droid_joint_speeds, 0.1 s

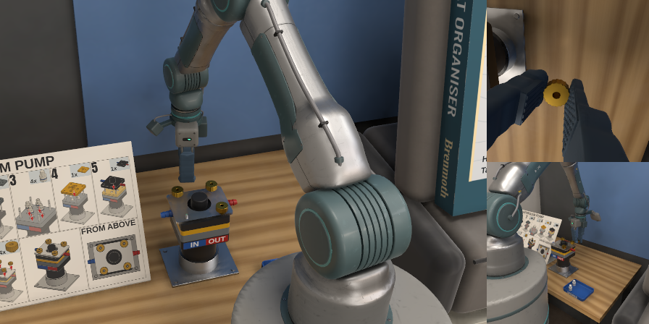R joints -12 51 94 0 36 111, 607 121 147, -1 0 -100, 99 -16 -1, 22. Torso joints 378. Base. Camera -619 366 1086, 77 -24 -59, -26 -96 5

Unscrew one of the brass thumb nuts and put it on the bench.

[-0.01, 0.53, -0.24, -0.07, -0.25, -0.48, 0.79, 0.000, 0.000, 0.000, 0.00]
